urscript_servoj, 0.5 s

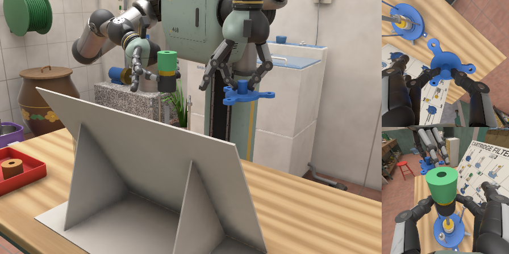R joints 61 7 -62 103 -46 -15 161, 446 292 245, 6 94 -34, 100 -7 0, 38, tips 0 -30 144, 23 77 145, 0 26 146, -23 84 143. L joints 0 133 -3 112 -69 38 70, 397 493 259, -1 0 -100, -68 73 1, 15, tips 0 18 144, 23 -77 145, 0 -15 146, -23 -81 144. Torso joints 647. Camera 969 977 438, -62 -70 -35, -75 66 2
servoj([1.0688, 0.1255, -1.0754, 1.8061, -0.8009, -0.2688, 2.8143]) # right
rq_move(178) # right
set_thumb([0.000, -0.030, 0.144]) # right
set_index([0.023, 0.077, 0.145]) # right
set_middle([0.000, 0.026, 0.146]) # right
set_ring([-0.023, 0.084, 0.143]) # right
servoj([-0.0026, 2.3139, -0.0501, 1.9480, -1.2105, 0.6634, 1.2268]) # left
rq_move(224) # left
set_thumb([0.000, 0.018, 0.144]) # left
set_index([0.023, -0.077, 0.145]) # left
set_middle([0.000, -0.015, 0.146]) # left
set_ring([-0.023, -0.081, 0.144]) # left
set_torso([0.647])

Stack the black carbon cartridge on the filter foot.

servoj([1.0419, 0.1308, -1.0890, 1.8007, -0.7798, -0.2701, 2.7799]) # right
rq_move(208) # right
set_thumb([0.000, -0.011, 0.138]) # right
set_index([0.023, 0.078, 0.145]) # right
set_middle([0.000, -0.002, 0.136]) # right
set_ring([-0.023, 0.088, 0.139]) # right
rq_move(254) # left
set_thumb([0.000, 0.001, 0.137]) # left
set_index([0.023, -0.078, 0.145]) # left
set_middle([0.000, 0.016, 0.129]) # left
set_ring([-0.023, -0.080, 0.145]) # left
